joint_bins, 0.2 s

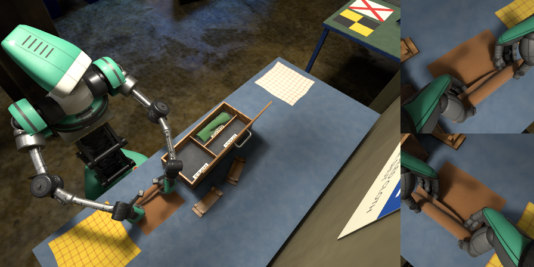R joints 75 22 -67 59 82 -88 33, 545 -78 847, -69 23 -68, 72 17 -67, 22, tips 17 24 125, 22 64 127, 4 58 126, -12 50 122, -27 52 109. L joints 70 17 -56 57 72 -92 33, 545 57 847, -69 -22 -69, -72 17 67, 23, tips 16 -23 125, 20 -64 127, 4 -59 126, -13 -54 122, -27 -54 109. Torso joints 236. Base. Camera 1047 -174 2069, -39 41 -82, 70 71 2

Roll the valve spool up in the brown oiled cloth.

126 133 128 139 126 131 131 20 128 128 128 128 128 128 128 128 128 128 128 128 128 128 128 126 131 128 136 126 130 131 22 128 128 128 128 128 128 128 128 128 128 128 128 128 128 128 128 128 128 128
